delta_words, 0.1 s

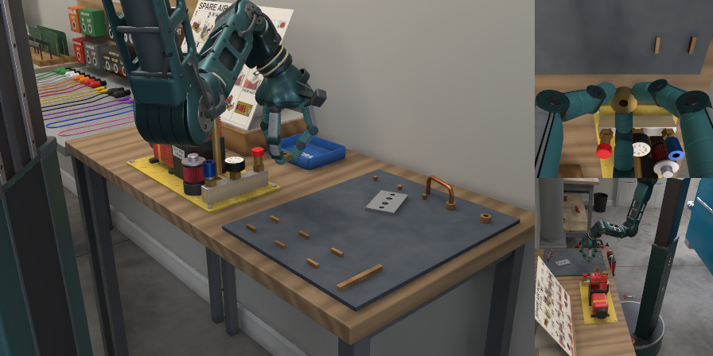R 19 358 996, -1 100 0, -99 -1 -14, 20, tips 0 -18 152, 16 9 152, -16 9 152. Base. Camera 468, -1 38 93, 100 3 0

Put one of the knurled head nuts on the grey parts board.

R right 24 down 36 near 33 tipaway 0 close 15t500510496i488493494m513493493 B500500500
